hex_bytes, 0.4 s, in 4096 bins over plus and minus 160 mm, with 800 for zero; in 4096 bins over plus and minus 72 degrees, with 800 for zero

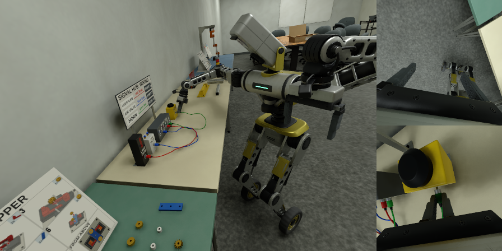R -153 547 1300, -39 90 -19, 23 30 93, 14. L 303 293 457, 0 100 0, -52 0 85, 110. Base. Camera 599, -7 46 88, 99 14 0

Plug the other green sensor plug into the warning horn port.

8957FC831800800800FFF8008008008008008000007FD8037FF
